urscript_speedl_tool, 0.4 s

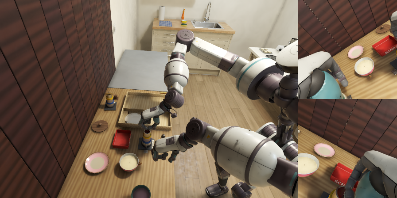R 23 765 694, -11 99 -10, -99 -10 6, 0, tips 24 48 133, 28 66 135, 9 55 79. L 98 699 454, 0 100 0, 100 0 -4, 27, tips 21 -25 153, 22 -91 155, 9 -54 92. Camera 900, 3 61 79, 100 -4 0

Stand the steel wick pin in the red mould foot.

speedl(in_tool([-0.001, -0.001, 0.015, 0.00, 0.00, 0.00]), a=5) # right
rq_move(255) # right
set_thumb([0.000, 0.000, 0.000]) # right
set_index([0.000, 0.000, 0.000]) # right
set_middle([0.000, 0.000, 0.000]) # right
speedl(in_tool([0.000, 0.000, 0.000, 0.00, 0.00, 0.00]), a=5) # left
rq_move(197) # left
set_thumb([0.000, 0.000, 0.000]) # left
set_index([0.000, 0.000, 0.000]) # left
set_middle([0.000, 0.000, 0.000]) # left
